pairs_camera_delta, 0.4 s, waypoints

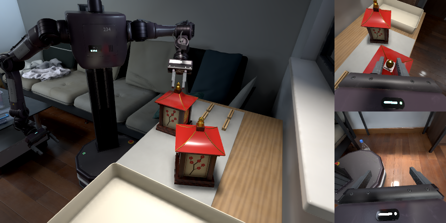R -712 213 1195, 74 67 8, -32 46 -83, 110. L 49 -116 893, -10 95 -28, -99 -9 5, 35. Base. Camera 1338, 5 -87 -50

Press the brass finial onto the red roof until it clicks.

R: position x=+0 y=+0 z=+0 | L: position x=+1 y=-5 z=-4 rotation rx=+8.4 ry=+0.7 rz=-0.2 | base forward=+0 left=+0 turn_left=+0.0
